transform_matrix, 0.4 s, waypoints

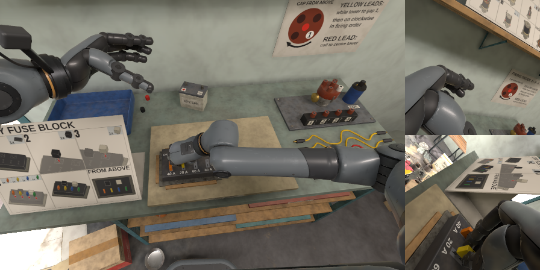R 448 53 95, 31 8 -95, -9 99 6, 2, tips 16 36 124, 24 55 125, 6 55 124, -13 42 57. L 462 94 452, 15 -90 -40, -99 -13 -9, 96, tips 17 13 122, 29 -106 123, 6 -107 125, -18 -107 121. Base. Head -2 53. Camera 124 -3 672, 60 -2 -80, -4 -100 0
right matrix: -0.947 -0.088 0.310 0.448 -0.066 0.994 0.081 0.053 -0.315 0.057 -0.947 0.095; gripper: 0.002; thumb: 0.016 0.036 0.124; index: 0.024 0.055 0.125; middle: 0.006 0.055 0.124; ring: -0.013 0.042 0.057
left matrix: -0.033 -0.987 0.155 0.462 -0.414 -0.127 -0.901 0.094 0.910 -0.094 -0.405 0.452; gripper: 0.096; thumb: 0.017 0.013 0.122; index: 0.029 -0.106 0.123; middle: 0.006 -0.107 0.125; ring: -0.018 -0.107 0.121
base: 0.000 0.000 0.000
head: -0.036 0.926

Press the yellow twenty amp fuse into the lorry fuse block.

right matrix: -0.947 -0.088 0.309 0.447 -0.066 0.995 0.080 0.053 -0.314 0.056 -0.948 0.090; gripper: 0.000; thumb: 0.023 0.071 0.107; index: 0.022 0.033 0.115; middle: 0.006 0.038 0.115; ring: -0.013 0.042 0.056
left matrix: -0.033 -0.987 0.155 0.462 -0.414 -0.127 -0.901 0.094 0.909 -0.094 -0.405 0.452
